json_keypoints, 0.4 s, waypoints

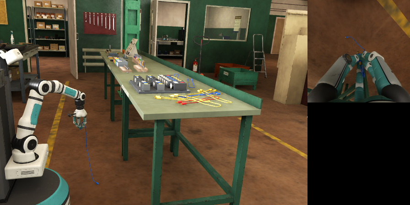R 387 414 494, 0 0 -100, 30 95 0, 10, tips 0 -7 147, 11 -1 145, 6 15 150, -7 15 150, -11 -2 147. Base. Camera 419 -1627 1259, 26 93 -26, 97 -26 4
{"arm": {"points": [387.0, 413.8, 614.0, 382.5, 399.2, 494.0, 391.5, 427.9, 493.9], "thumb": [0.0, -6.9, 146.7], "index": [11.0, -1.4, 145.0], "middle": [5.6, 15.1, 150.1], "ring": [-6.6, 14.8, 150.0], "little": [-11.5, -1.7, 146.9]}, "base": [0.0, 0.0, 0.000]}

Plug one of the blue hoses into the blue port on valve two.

{"arm": {"points": [386.8, 413.4, 709.3, 383.8, 403.7, 589.3, 389.7, 422.7, 589.3], "thumb": [0.0, 11.6, 133.9], "index": [7.2, -2.6, 143.5], "middle": [-2.8, 0.6, 141.6], "ring": [3.1, 1.1, 141.6], "little": [-7.0, -3.4, 145.2]}}
